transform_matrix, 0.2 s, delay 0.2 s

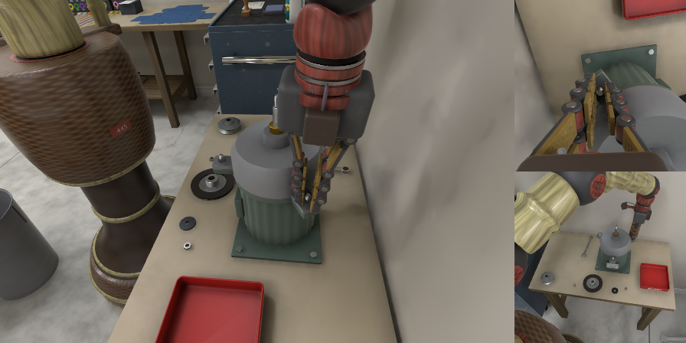R 773 -49 898, -7 5 -100, -93 -36 5, 11. Camera 881 -316 1191, -45 60 -66, 83 55 -6
matrix: 0.359 -0.931 -0.068 0.773 -0.931 -0.362 0.048 -0.049 -0.069 0.046 -0.997 0.898; gripper: 0.011

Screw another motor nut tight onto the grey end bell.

matrix: 0.348 -0.935 -0.068 0.774 -0.935 -0.351 0.048 -0.049 -0.069 0.047 -0.997 0.898; gripper: 0.026
